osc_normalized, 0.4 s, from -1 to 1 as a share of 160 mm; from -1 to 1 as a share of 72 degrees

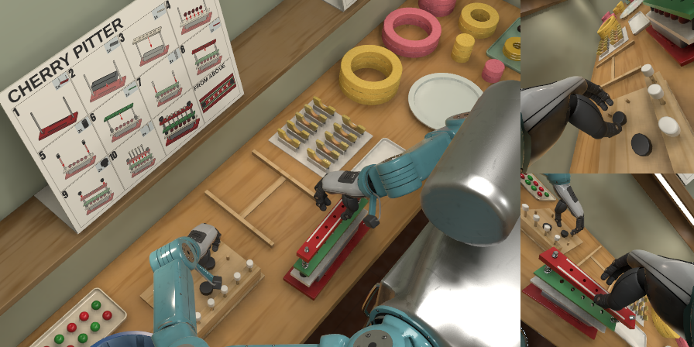R 335 -92 177, 1 1 -100, 100 7 1, 31, tips 15 25 125, 24 71 125, 7 71 125. L 512 122 58, 3 -7 -100, -41 91 -7, 38, tips 15 -21 124, 24 -73 125, 7 -74 126. Base. Camera -44 588 1383, 38 -44 -82, -76 -65 0

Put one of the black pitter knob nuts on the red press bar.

[0.286, -0.422, 0.121, -0.003, -0.016, 0.036, 0.13, 0.000, -0.017, 0.000, 0.000, 0.010, 0.000, 0.000, 0.007, 0.000, -0.001, -0.001, -0.005, 0.000, 0.000, 0.000, 0.20, 0.000, 0.000, 0.000, 0.000, 0.000, 0.000, 0.000, 0.000, 0.000, 0.000, 0.000, 0.000]
